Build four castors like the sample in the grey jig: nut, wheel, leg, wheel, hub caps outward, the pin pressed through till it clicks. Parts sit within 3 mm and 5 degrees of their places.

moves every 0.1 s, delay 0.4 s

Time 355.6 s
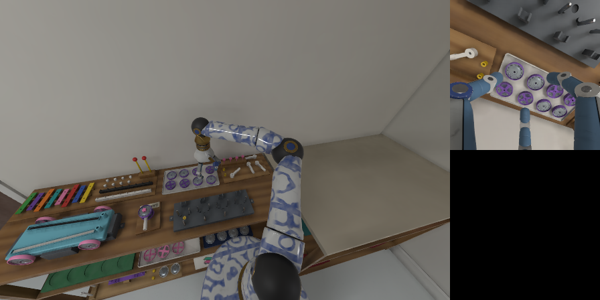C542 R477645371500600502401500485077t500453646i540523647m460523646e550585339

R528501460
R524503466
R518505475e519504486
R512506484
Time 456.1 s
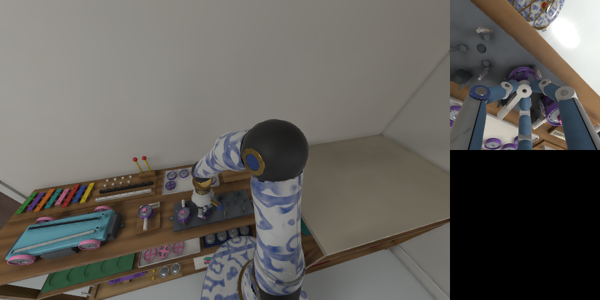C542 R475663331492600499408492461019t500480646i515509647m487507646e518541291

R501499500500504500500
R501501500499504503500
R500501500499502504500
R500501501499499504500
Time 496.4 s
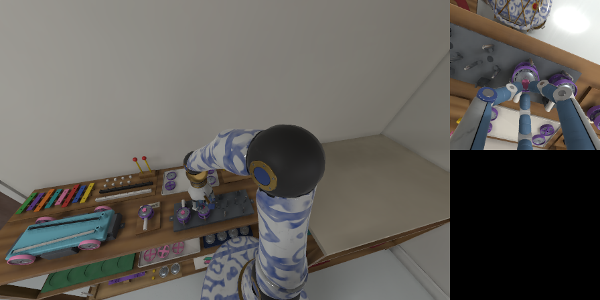C542 R476651332500600500400500495010t500488647i512507647m488507647e519539284

R500501500t500506497i494496496m506496496
R501505500i494496496m507496496
R502508500i494496497
R501508500m506496497
R501507500
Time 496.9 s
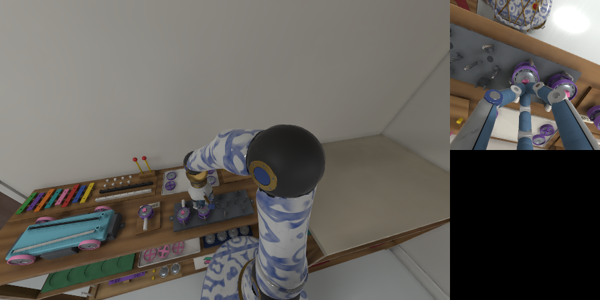C542 R476651332500600500400500495000t500493648i508505648m493505648e519539284

R500510500
R500511500
R501511500
R501509500i495497497m505497497
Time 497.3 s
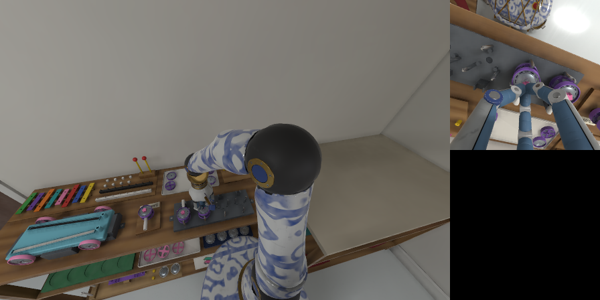C542 R476654332500600500400500495000t500494647i507504647m494504647e518539286

Ri495498498m505498498
Rt500509495i491495495m509495495
Rt500516491i481490488m519490488
Rt500524485i473485479m527485479
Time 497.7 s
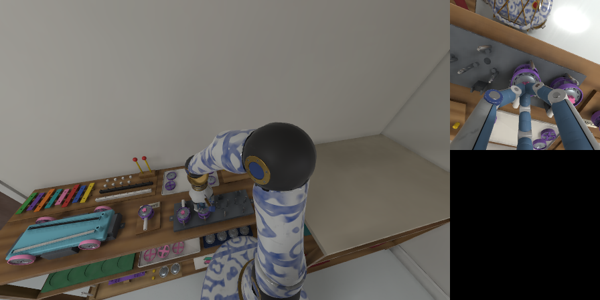C542 R476656332500600500400500495000t500493647i507503646m494504647e518539287

Ri474485480
hold
hold
hold
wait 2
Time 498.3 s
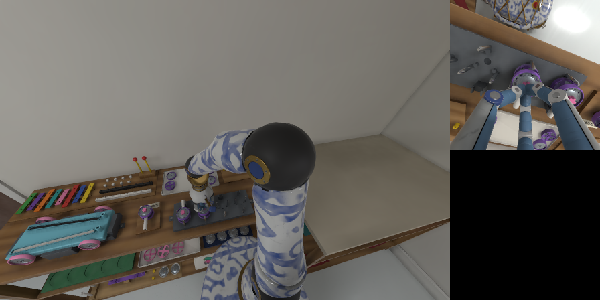C542 R476656332500600500400500495000t500495647i505503645m495504645e517539287

hold
hold
hold
hold
hold
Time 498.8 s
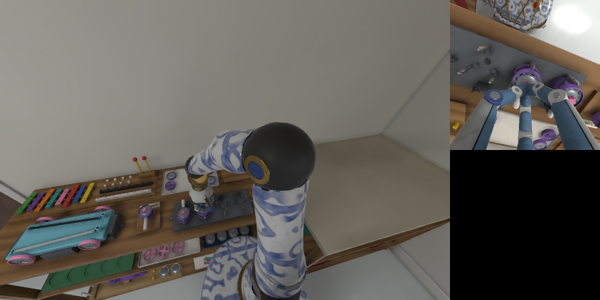C542 R476656332500600500400500495000t500495647i505503645m495504645e517539287

R500500500t500519488i477487483m522486483
R500493500t500505494i491495492m508494492
R502490504500499500500t500486499i510505499m490505499
R504491509500498500500t500479500i518510501m482510501
R505494517500496500500
R507496524500495500500t500490501
R510497531500494500500
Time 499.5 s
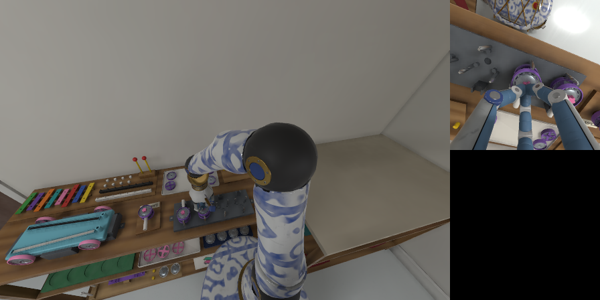C542 R476655331500600500400500495000t500494646i506503646m494504646e518539286

R512498538500492500500
R514499544500490501500t500499500
R516500547501490501500
R516501549501490500500
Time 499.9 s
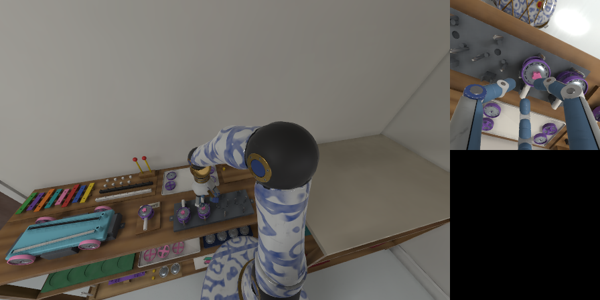C542 R479652339500600500401500489035t500474647i522512646m478513646e519540288

R515503549501489500500
R516505550501489500500
R516506549501490500500e501520532
R515509548501490501500
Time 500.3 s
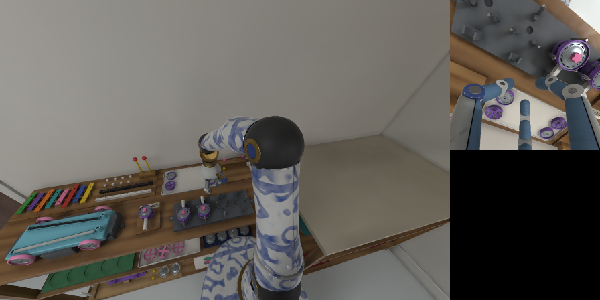C542 R485651358500600499403499475038t500473647i524513647m477514647e520544300

R515512547501490501500
R513515540501491500500
R510517532502493500500
R506517521502496500500
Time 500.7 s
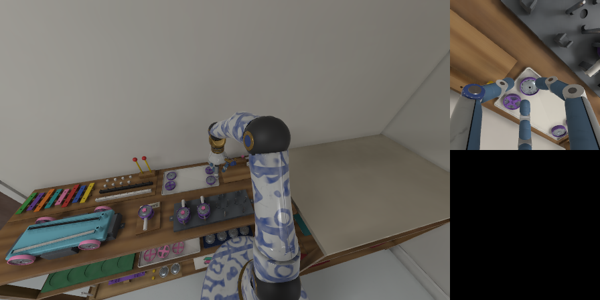C542 R492653380500600499409500460039t500472647i524513647m477514647e521552315

R502515510501498500500
R500508503
hold
hold
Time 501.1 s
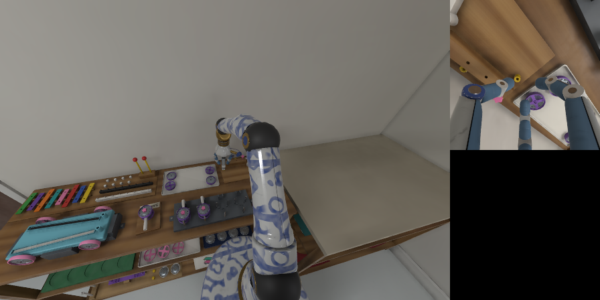C542 R499660398500600499415500447039t500472647i524513647m477514647e523564328

hold
R499508498t500503500i498499500m502499500
R499516496t500505500i496498500m504498500
R499517497t500505500i496498500m504498500
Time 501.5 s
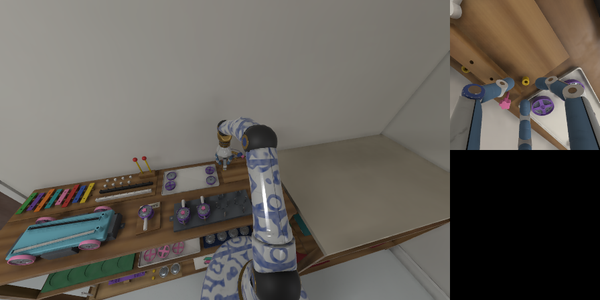C542 R499664400500600500416500446039t500472647i524513647m477514647e523567331

R500513498t500505500i496498500m504497500
R500509499t500503499i496498499m504497499
R500506499t500510496i487493494m513493494
Rt500503499i497498499m503498499
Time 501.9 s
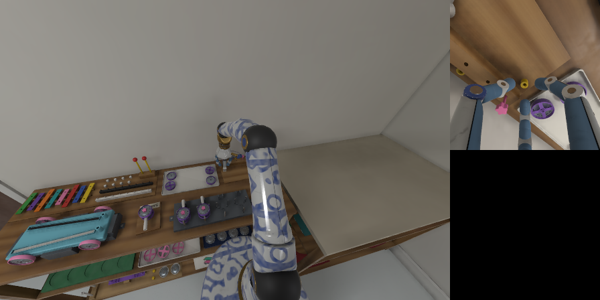C542 R499667399500600500416500446034t500475647i522513647m478513647e523568331

Rt500507497i492495496m508496496
Rt500495502i505503503m494503503
hold
R500500501i503502503
